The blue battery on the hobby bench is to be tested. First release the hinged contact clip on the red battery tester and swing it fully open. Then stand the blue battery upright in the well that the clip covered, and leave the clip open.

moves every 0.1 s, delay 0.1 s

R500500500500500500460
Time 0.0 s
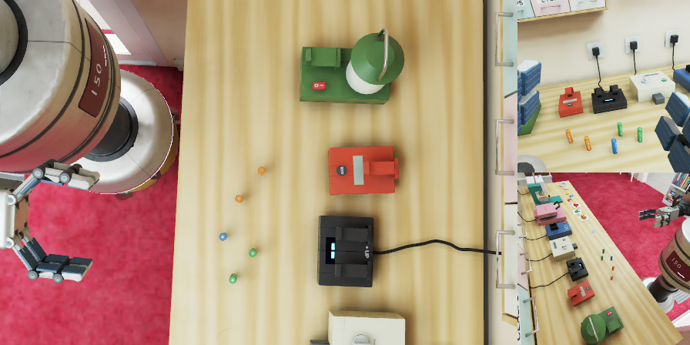C585 R442671247599507485483535408120e372587238

R508502502500498500460
R520505506499494501460
R535509511498490503460
R546512514497489506460
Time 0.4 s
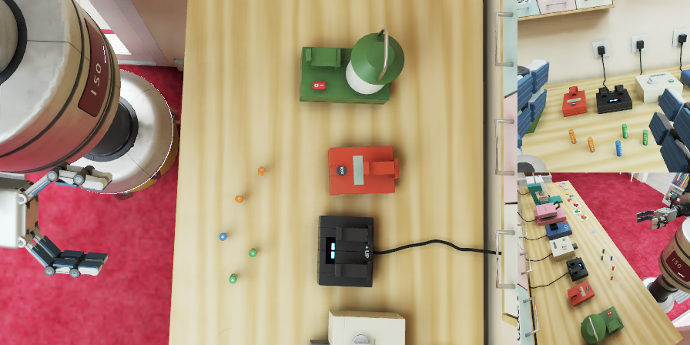C585 R449673249599509492490533406101e381588235

R552513517495491508464
R555514518494492510500
R555514519493493511500
R556515518492494511500
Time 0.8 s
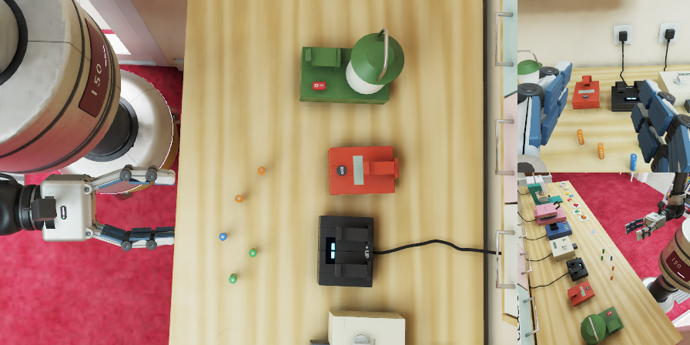C585 R471678256598521503498526403065e411585235

R556515518492496510500
R556514517492496510500
R555514517493497510500
R555514517493498510500
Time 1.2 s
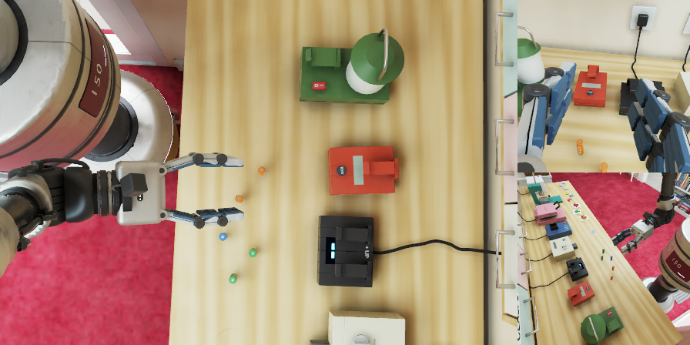C585 R491684262594533506501516401065e434582244

R555515517493499511500
R556516516492499511500
R555518515493499510500
R552523514493500510500
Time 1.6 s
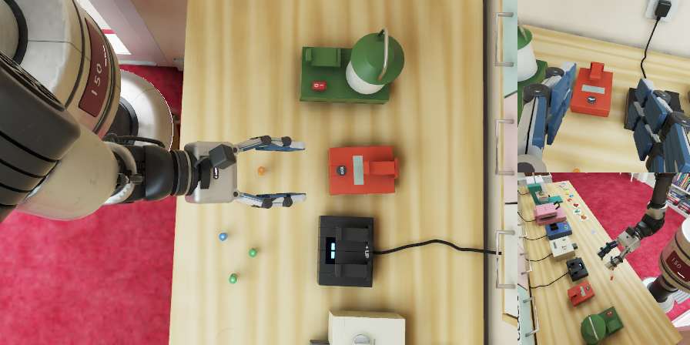C585 R516691269588548505502506400065e458578268

R548529510495500509500
R543534508496500506500
R533533504498500503500
R522527501
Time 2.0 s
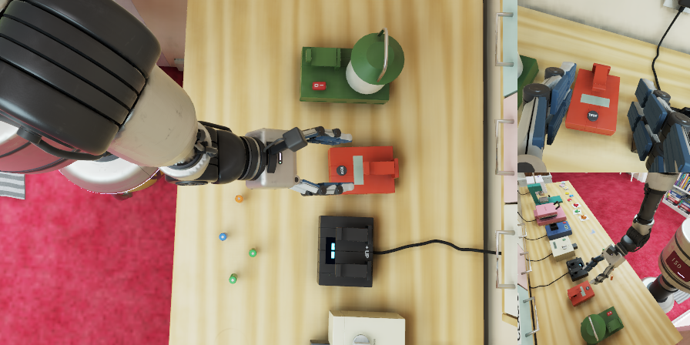C585 R534703273583555502503500400065e470587277

R511517499500500501500
R504508499
hold
hold
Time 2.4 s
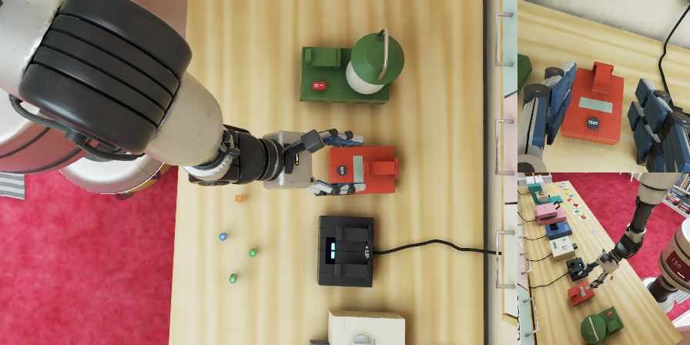C585 R537708273583556502503500400065e472591277

R506506500500500499469
R512513500
R517518500500500498500
R518519500500500497500
R518518500500500497500
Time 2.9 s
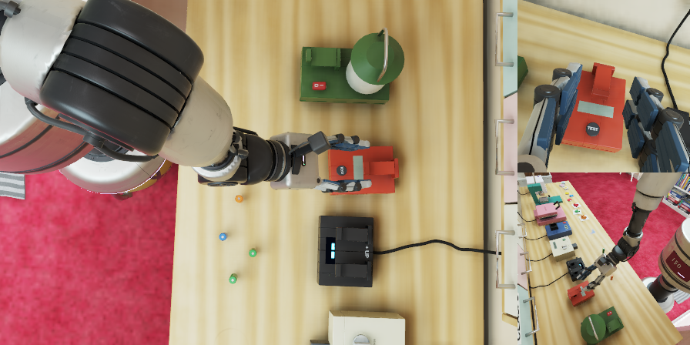C585 R542713273584554502503500400045e475599277

R516517500500500498500
R513513500500500498500
R509510501
R505504500
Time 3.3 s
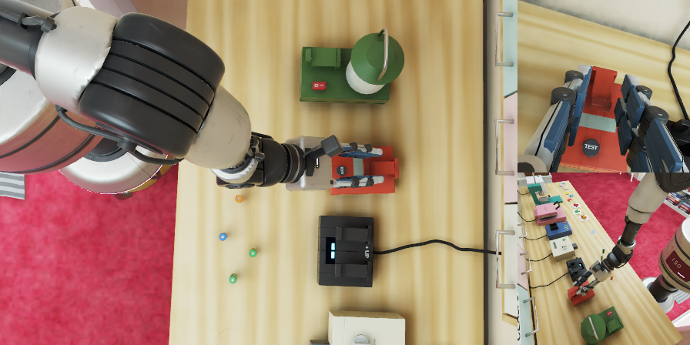C585 R548719273586552503503500400034e478606278

R502501500
hold
R500500500500500500489
hold
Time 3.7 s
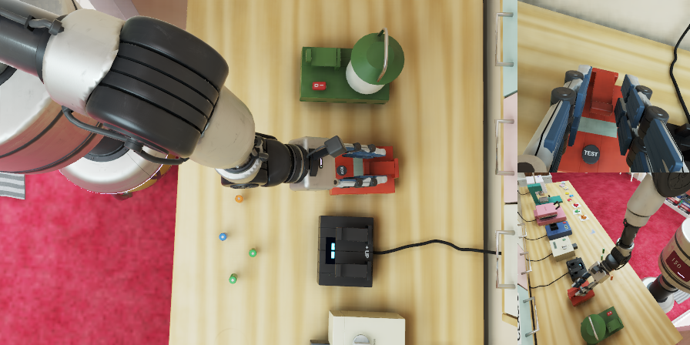C585 R549720273586551503503500400034e478607278

hold
hold
R499500500500500499500
R499497500500500492497
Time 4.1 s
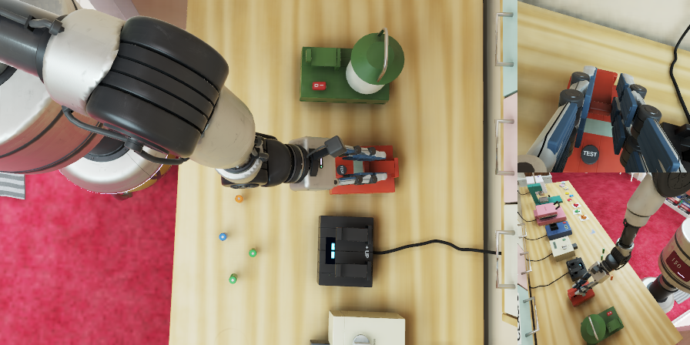C585 R549720273586551503503500400024e478607278

R498493500500500485500
R500489499500500481496
R502486500501500482509
R505485500501500485500
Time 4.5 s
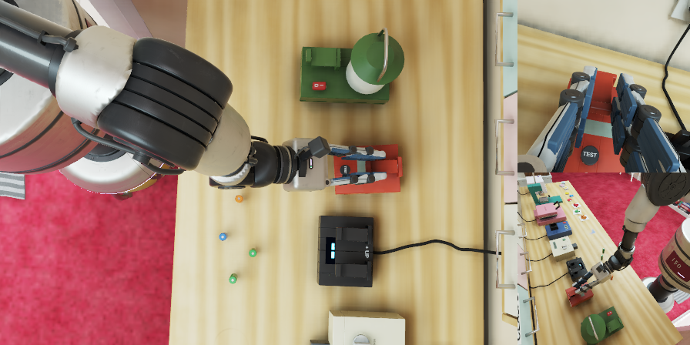C585 R549716273595531503503500400024e479615276

R507485500500500490500
R509488500
R511488500500500502500
R512491501500500510500
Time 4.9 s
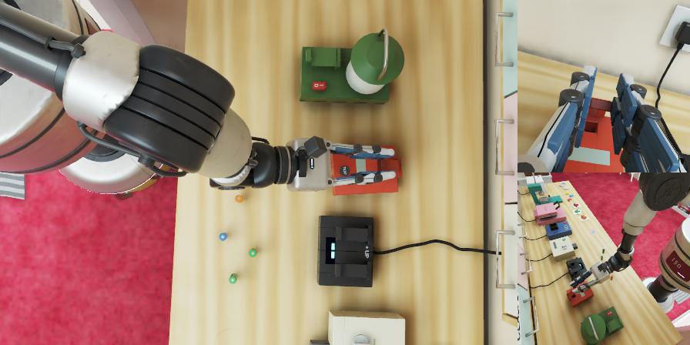C585 R552711273597524503503500400024e479615276

R512492501500500516500
R511494501500500519500
R510495501500500520500
R511496501500500520500
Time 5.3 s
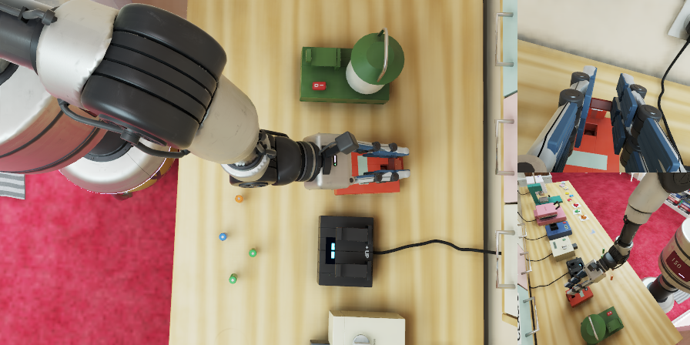C585 R557709273588547503503500400024e477600281

R512496501499500520500
R512497501499500520500
R511498501500500519500
R509500501500500516500
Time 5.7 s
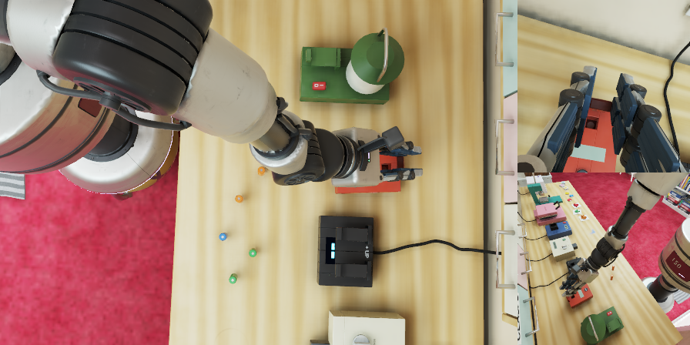C585 R562707274572570503503501400024e476592286

R508501500499500512500
R506501501500499509500
R507501500500500508500
R508502500500500507500
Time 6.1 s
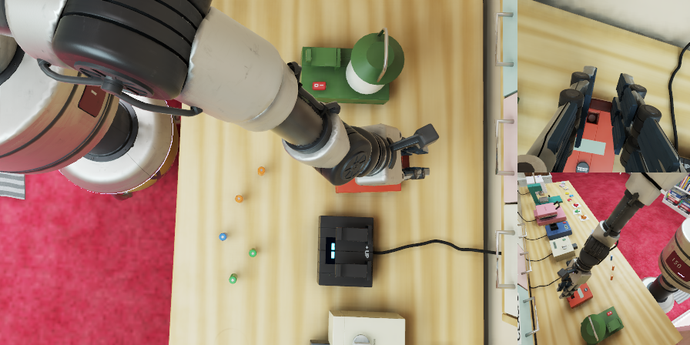C585 R564707274561579503504501400024e477592287

R509503499499501506500
R511503499500500506500
R511504499500500506500
R513506499499500505500
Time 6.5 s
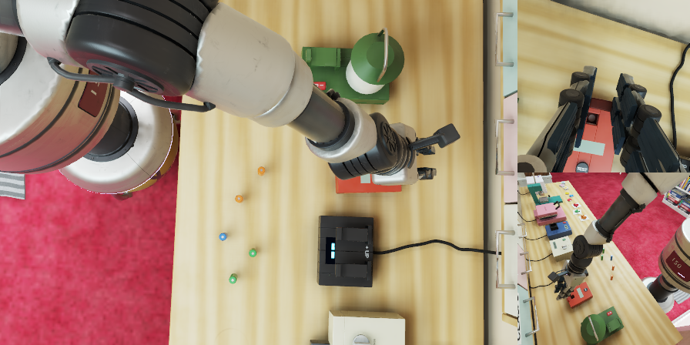C585 R568707274553585503504501400024e478595289

R516509500499501504500
R514510500
R507507500
R501504500
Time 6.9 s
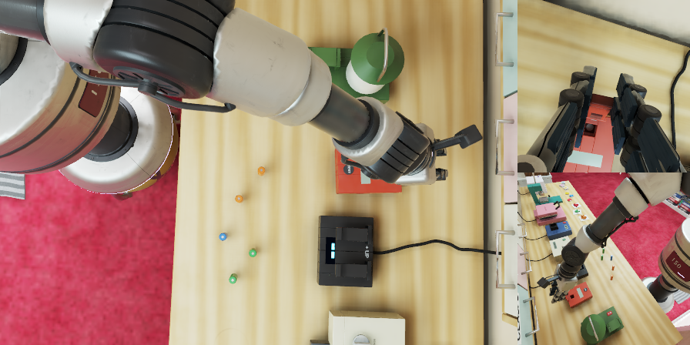C585 R574710274550586501502500400024e481601290

hold
hold
R499503500500499501510
hold
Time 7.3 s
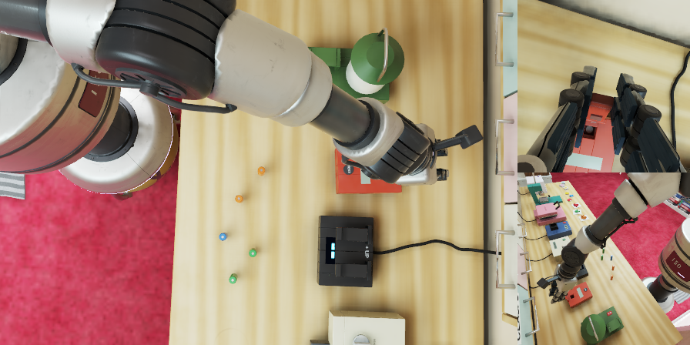C585 R574710274550587502503500400026e481602290

hold
hold
R493498500500500500511
R483497500500501499500
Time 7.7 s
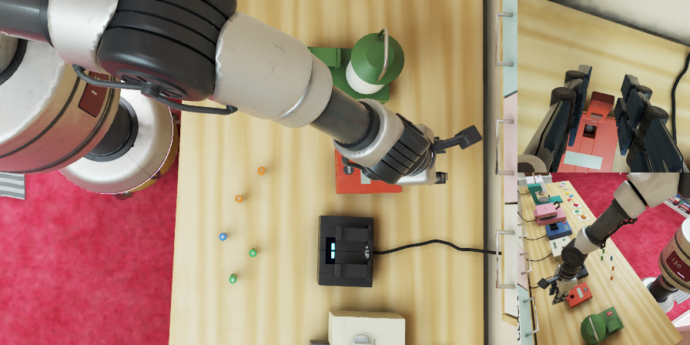C585 R573710274550587502503500400037e481601289

R475496499
R472496499500500498500
R473497498500498498500
R473498498500498498500
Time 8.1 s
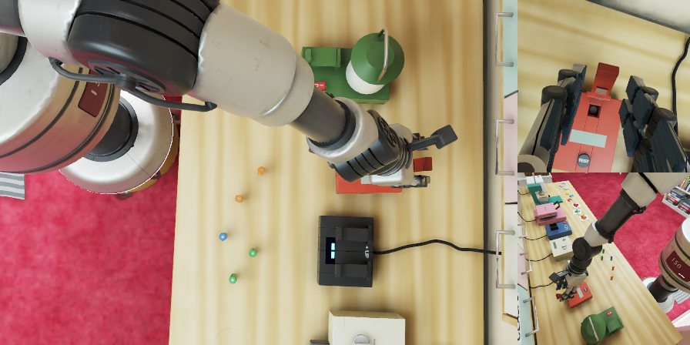C585 R563709273552585502503500400045e477592288

R473498497501498497500
R473499496501498496500
R473500494500498496500
R473500494500498496500
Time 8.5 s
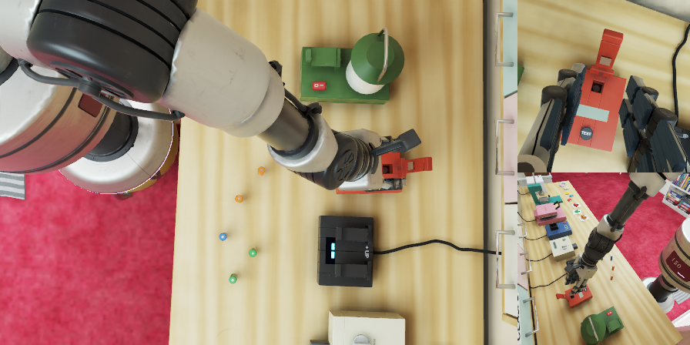C585 R552708272556583504506500400045e473587285

R468500492500497495500
R458501487500497493500
R450501483501497491500
R447502481501497491500
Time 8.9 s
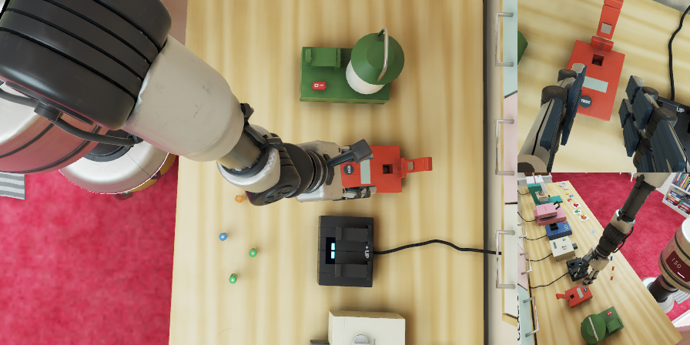C585 R536708267564577506509500400045e467583277

R449503481501498491500
R448504481501499491500
R448503481501499491500
R448504481501499491500
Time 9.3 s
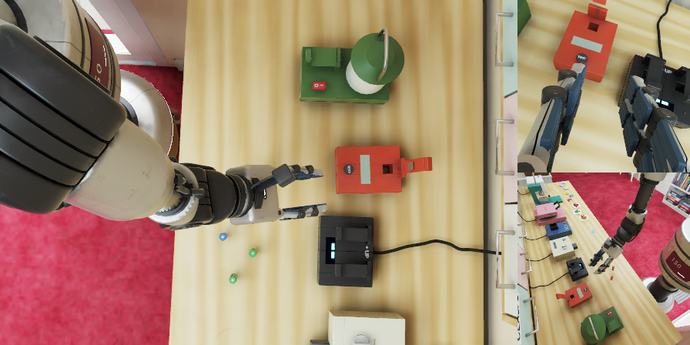C585 R517709260572569507511500401045e461583266

R449504481502500491500
R449505481502501491500
R449507480501501491500
R449509480501502491500
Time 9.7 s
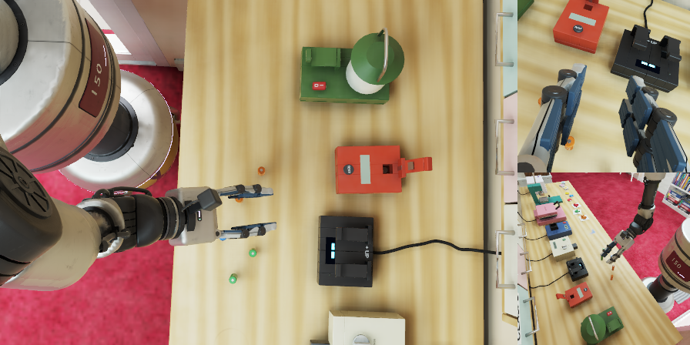C585 R494711251581558508510500400045e443591244

R451511480501503492500
R455512481501505494500
R462511484501506496500
R472509487500506498500
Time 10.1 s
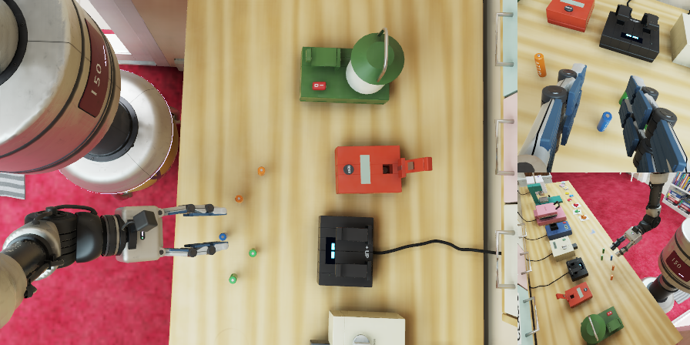C585 R476715244586550503503500400045e423601231

R483506492500504500500
R493503496
R498501499
hold
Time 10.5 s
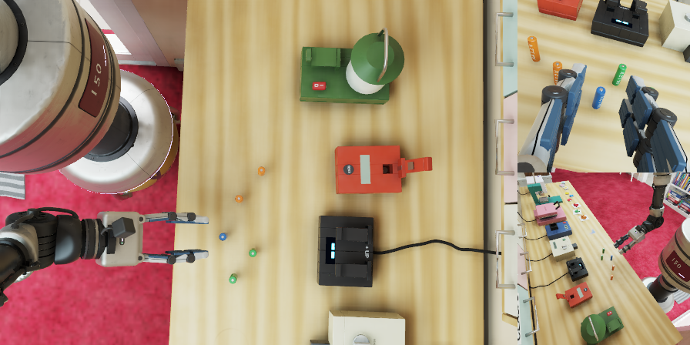C585 R471716242587550500500500400045e418603229

hold
R508508500500500500485
R516517500
R522523500
R522522499
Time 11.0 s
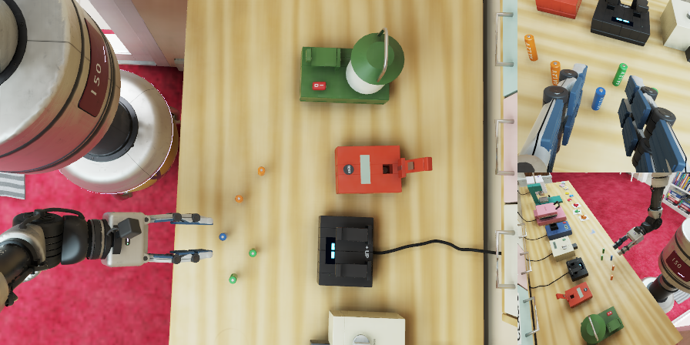C585 R475721241587550500500500400037e424609229

R518518500
R513513500
R507507500
hold
